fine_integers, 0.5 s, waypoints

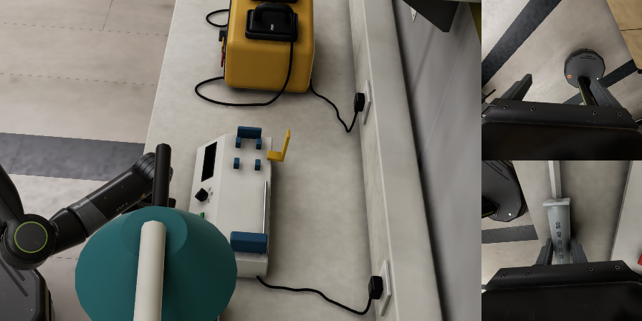R 354 -534 18, -14 2 -99, 66 -74 -11, 31. L 310 319 277, 0 0 -100, 0 -100 0, 110. Camera -152 -1336 1301, 48 48 -73, 75 -66 5
35440,-53446,1770,-28648,-10977,1842,3053,31047,31950,27743,-31405,4,28,11000

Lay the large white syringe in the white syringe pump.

35385,-53444,1828,-28604,-11087,1847,0,31040,31941,27769,-31413,4,11,11000
